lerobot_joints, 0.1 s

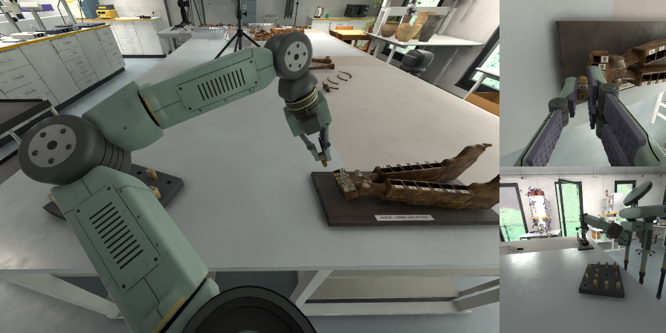R joints -53 111 65 114 50 76 -68, 605 -185 157, 0 -48 -88, -1 -88 48, 11. Torso joints 618. Base. Head -1 43. Camera 239 -1 452, 73 -1 -68, -1 -100 0
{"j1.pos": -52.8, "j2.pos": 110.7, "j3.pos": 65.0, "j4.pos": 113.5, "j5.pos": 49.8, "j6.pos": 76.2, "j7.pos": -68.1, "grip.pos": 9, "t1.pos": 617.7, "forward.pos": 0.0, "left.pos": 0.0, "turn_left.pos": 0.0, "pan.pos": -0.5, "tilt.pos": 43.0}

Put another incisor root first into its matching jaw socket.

{"j1.pos": -48.8, "j2.pos": 108.5, "j3.pos": 65.6, "j4.pos": 114.3, "j5.pos": 53.8, "j6.pos": 74.6, "j7.pos": -72.9, "grip.pos": 6, "t1.pos": 616.3, "forward.pos": 0.0, "left.pos": 0.0, "turn_left.pos": 0.0, "pan.pos": -0.5, "tilt.pos": 43.0}
